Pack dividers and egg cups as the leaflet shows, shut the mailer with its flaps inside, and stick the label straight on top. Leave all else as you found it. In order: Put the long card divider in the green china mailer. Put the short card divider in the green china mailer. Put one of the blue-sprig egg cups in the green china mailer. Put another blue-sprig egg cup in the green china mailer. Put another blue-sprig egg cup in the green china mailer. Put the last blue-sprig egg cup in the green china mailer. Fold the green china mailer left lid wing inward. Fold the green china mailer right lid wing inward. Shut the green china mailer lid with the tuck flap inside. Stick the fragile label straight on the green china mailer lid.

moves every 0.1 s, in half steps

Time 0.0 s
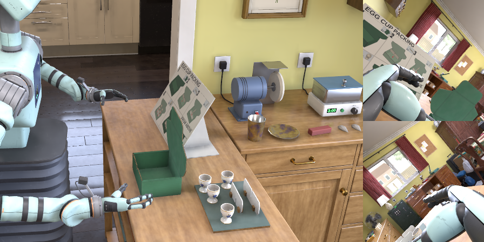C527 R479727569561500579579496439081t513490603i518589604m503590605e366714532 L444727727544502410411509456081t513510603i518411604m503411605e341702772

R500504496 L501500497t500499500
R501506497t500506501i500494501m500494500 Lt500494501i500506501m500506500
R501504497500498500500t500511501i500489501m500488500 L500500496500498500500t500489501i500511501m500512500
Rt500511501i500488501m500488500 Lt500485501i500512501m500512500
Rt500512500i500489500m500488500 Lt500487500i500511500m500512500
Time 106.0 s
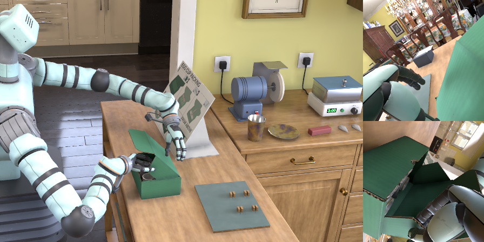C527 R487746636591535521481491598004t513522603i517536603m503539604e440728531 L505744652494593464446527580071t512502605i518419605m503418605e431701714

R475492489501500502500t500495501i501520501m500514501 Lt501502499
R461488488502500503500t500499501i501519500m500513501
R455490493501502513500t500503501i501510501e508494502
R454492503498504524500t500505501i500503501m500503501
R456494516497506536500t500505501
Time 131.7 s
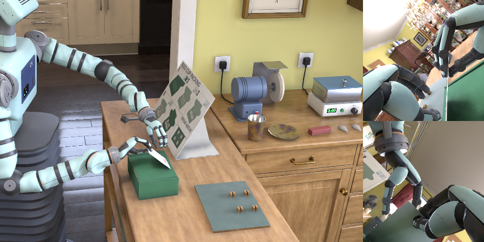C527 R482742655586542528540409514000t513538603i517544605m503544604e368757615 L493742665530587460448550570030t513482605i518439605m503440606e431709759

R479536491 L546526451
R482538492 L543528455
R484542493 L533534472
R489540493 L521536488502498499500
R494524497 L516536496e491526492
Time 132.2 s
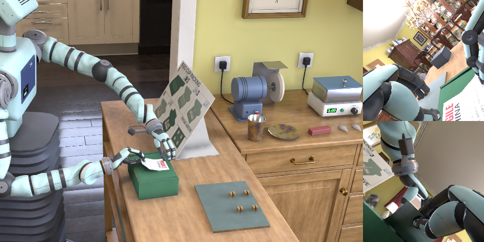C527 R476752654586542529540409514000t513538603i517544605m503544604e362757612 L500750657530587461448550569030t513482605i518439605m503440606e432703742

L511532496e489528497
L498522492e497516511
L480516486501502502500t500502500
L476512482
L479508487t502508501
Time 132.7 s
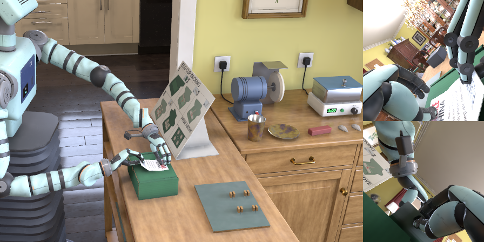C527 R476753654586542529540409515000t513538603i517544605m503544604e362756611 L495754655529587461448549570024t511476603i518439605m503440606e429710743

L491506492t502509501
Lt502510502
Lt502510502
Lt503511502
Rt504526485m502485490 L505508497t503512501
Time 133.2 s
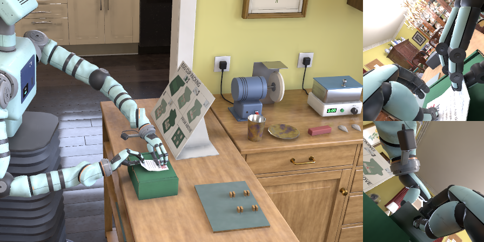C527 R476753654586542529540409515000t513538603i517544605m503544604e362756611 L493754655530587461448549570026t512478604i518439605m503440606e428713744

L505508497500500500500t503512501
R504502500 Lt503513501
Lt502513501
hold
Lt502513502
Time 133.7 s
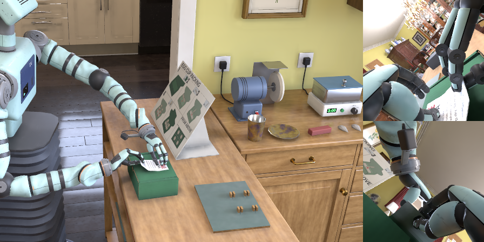C527 R476753654586542529540409514000t512537603i517544605m503544604e362756612 L493754655530587461448550570028t513480604i518439605m503440606e428713745

Lt502513502
Lt502514502
Rt502514494i499485493m501492496
R504502500500498500500t501500500i500499500m500499500 Lt502515501
Rt500499500i500501500m500501500
Rt500499500i500501500m499502500
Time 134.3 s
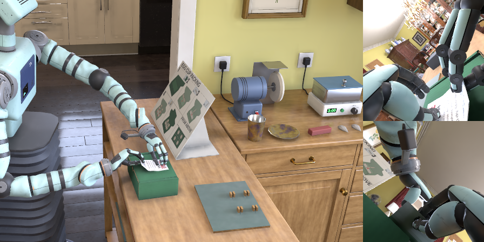C527 R476752654586542529540409515000t512536603i517545605m503545605e363756611 L493753655530587460448550570028t513480605i518439605m503440606e428713745

R504502500498500508500t500498499i500502499m500502499 Lt502516500
R504502500493502520500t500497500i500502500m500503500
R503500498491502528500t501489501i500509500m500508500
R503500498491500533500t501487501m500508500 Lt501516500
R503500498491500533500t501487501m500506500 Lt501516500
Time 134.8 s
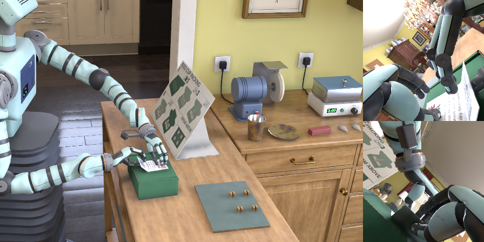C527 R476753654574562525559422521016t512525604i518553605m503553604e363758617 L493753655530587460448550570030t514482604i518439605m503440606e428713745

R503500498489500534500t501490501i500503500 Lt500516501
R503500498489500534500t501493501e519508538
R505500497490500531500t501496501m500501501
R503500498491500533500t501498500 Lt499513501
R503500498489502534500t501499500 Lt498513501
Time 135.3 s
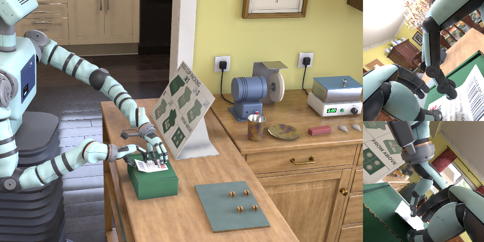C527 R476754654554582519577442526024t513519605i518555605m503556605e370758621 L493753655530587460448549570032t515484605i518439605m503440606e429713745

R505500497489502534500t501500500
R505500497489500534500t500503500 Lt498512500
R505502497490500531500t499504500 Lt498512500
R505502497491500528500t499504500
R498502497494500522500 Lt498511500
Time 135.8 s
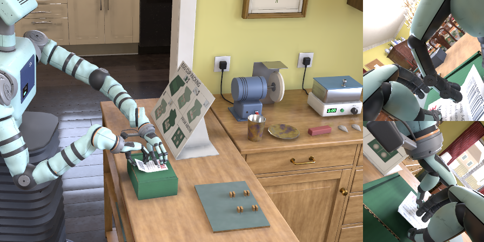C527 R475754654529595511590469530021t513522605i518555605m503556606e382755623 L493753655530587461448549570032t514484605i518439605m503440606e429713745

R489502493497500511500 Lt497511500
R482502489
R481502490 Lt497510500
R486504492 Lt497510500
hold
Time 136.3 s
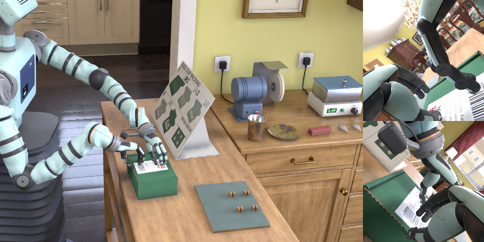C527 R470753652525596509592474530020t513523605i518555605m503556606e380756622 L493753655530587461448549570031t513484604i518439605m503440606e428713745

Lt497509501
R503502498
hold
R502496487t500495500i500505500m500505500
R500482472 Lt496509500
R503470452 L495516491500496500500
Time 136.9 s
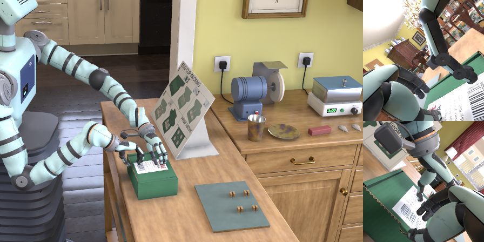C527 R469751650525597509592474530027t513520605i518559605m503559606e380755620 L493753655529587461448549570031t513483605i518439605m503440606e429713745

R508466429 L477516488500490500500t496508500
R512464412e515480457 L468514484499484498500
R514460403e516474452 L463512484499480498500t503512502
R515460400e516470447 L462510485499480498500t506512502
R515460397e515466445 L461510483500480500500t507513502
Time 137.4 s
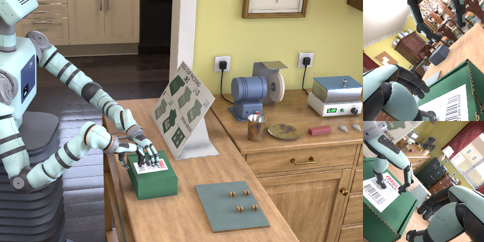C527 R471740627524597509592474530030t513518605i518560605m503561606e384748607 L484754652535587465439549562028t507480604i518439605m503440606e419730744

R513470421e510472460 L467510482500480500500t508513502
R508488461 L476508477500484500500t508513501e472526486
L489508469499490498500t508513501e493502488
L506510462t508512501e509484483
L526512469t508510501e522470490
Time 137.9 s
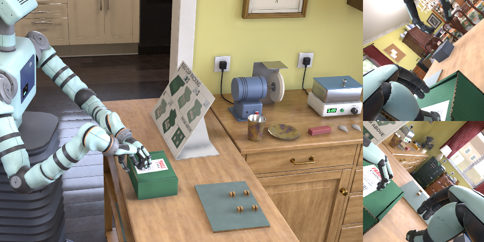C527 R472736617524597509592474530030t513518605i518560605m503561606e385745602 L479753646539587469433550555033t513485605i518439605m503440606e416729736

L546512488t506508501e531462503
R507504496 L562512504t504506500e528466509
L570512513t499504500
L572512517t497504500
L569510516t493504501
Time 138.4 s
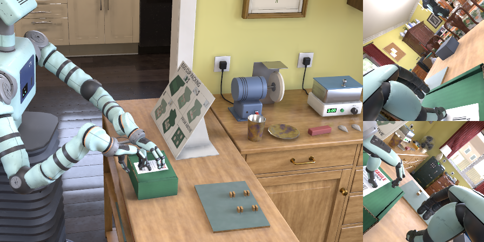C527 R472736617524597509592474530030t513518605i518560605m503561606e385745602 L492753648538587469432549555032t522484604i518439605m503440606e422720735

L562510520t492504501
L551510524
L532510532t491505501
L512508541t490505501
L497508548t490506500
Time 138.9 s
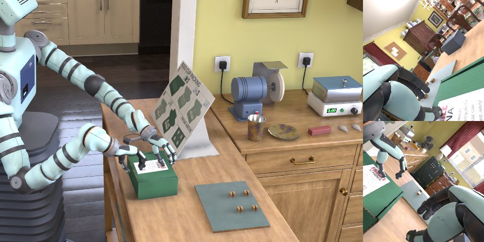C527 R473736616524597509592474530030t513518605i518560605m503561606e385745602 L500753656539587469433550555028t516480605i518439605m503440606e425717739

L487508546500500500500t491507500
L476508530t494509500
L461508504e486534545
L451508486t499510501e480536530
L444508479t502510501e475538521
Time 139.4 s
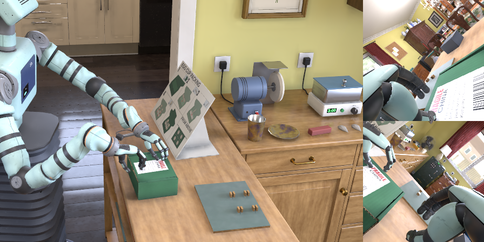C527 R473736617524597509592474530030t513518605i518560605m503561606e385745602 L491754662539587469433550555027t506479603i518439605m503440606e423725750

L442508478t504511501e474540515
L443510480t505510501e473538513
L448506481t506509501
L455498482t507510502
L467484494t506508501
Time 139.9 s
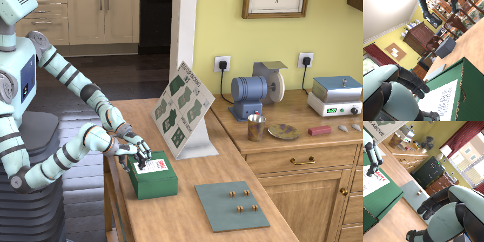C527 R473736617524597509592474530030t513518605i518560605m503561606e385745602 L476753658539587469432550555033t511485604i518439605m503440606e417733751

L481466515t504505501
L487456537t500497500
L489454557t499493500
L487454567t498493499e491506569
L488454569e492502571
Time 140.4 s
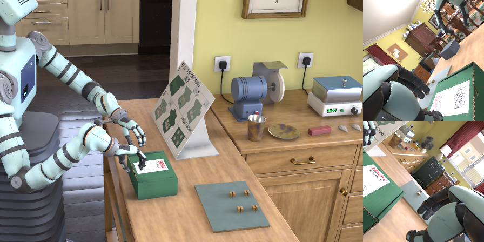C527 R473736617524597509592474530030t513518605i518560605m503561606e385745602 L471740672539587469433550554031t513483605i518439605m503440606e416734766

L493466552
L497486523
L502498503
hold
hold
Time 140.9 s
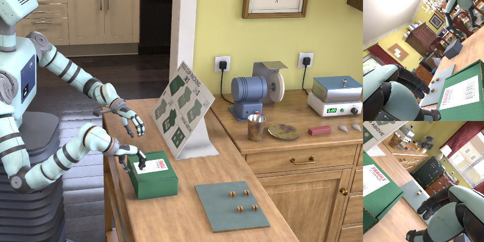C527 R473736617524597509592474530030t513518605i518560605m503561606e385745602 L470737677539587469432550554030t513482604i518439605m503440606e416733769

hold
hold
L502500499
hold
hold
hold
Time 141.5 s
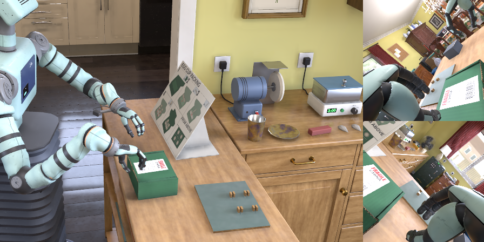C527 R473736617524597509592474530030t513518605i518560605m503561606e385745602 L470737677539587469432550554030t513482604i518439605m503440606e416733769

hold
hold
hold
hold
hold
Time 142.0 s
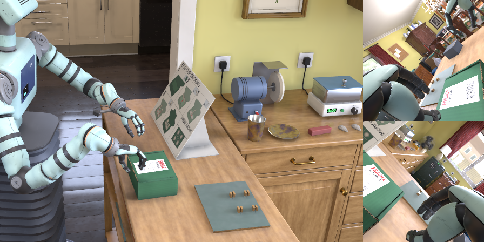C527 R473736617524597509592474530030t513518605i518560605m503561606e385745602 L470737677539587469432550554030t513482604i518439605m503440606e416733769

done
